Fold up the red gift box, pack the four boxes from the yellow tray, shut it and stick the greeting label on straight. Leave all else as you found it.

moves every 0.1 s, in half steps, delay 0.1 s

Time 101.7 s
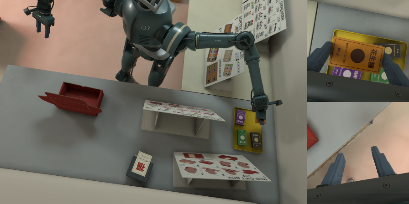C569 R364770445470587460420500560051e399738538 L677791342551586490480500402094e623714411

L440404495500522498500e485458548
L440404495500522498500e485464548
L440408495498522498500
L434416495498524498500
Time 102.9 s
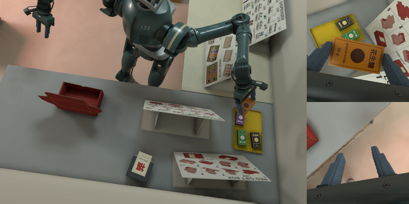C569 R363770445470587460420500560051e399738538 L629745337540578453426497433094e623718435

L382478484488546496500e515576454
L380478486488546496500e507544456
L380478486490546496500
L380478488490546496500
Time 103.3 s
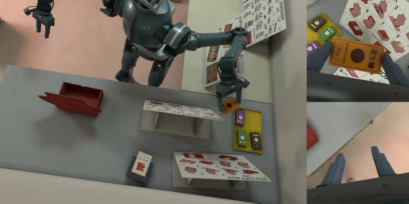C569 R364770445470587460420500560051e399738538 L605741334525573436409495460094e627733427

L380478488490546496500
L380478490490544496500
L380482494492540498500
L382488500494536498500e492500422
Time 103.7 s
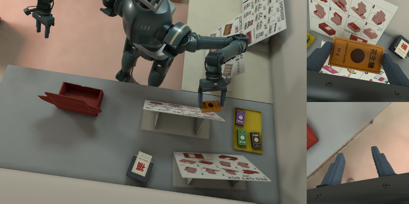C569 R364770445470587460420500560051e399737538 L583736332507568427401497487094e627733417

L384492504496532498500
L386496510500526496500
L388502516502522496500
L388510522504516498500
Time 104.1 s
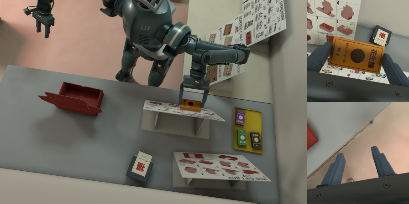C569 R364770445470587460420500560051e399738538 L556734333489565425401500514094e624731399

L391514526508512500500
L391518530510508498500e379532336
Re500498500 L391518532512504498500e361520353
L391518534510504496500e366486391
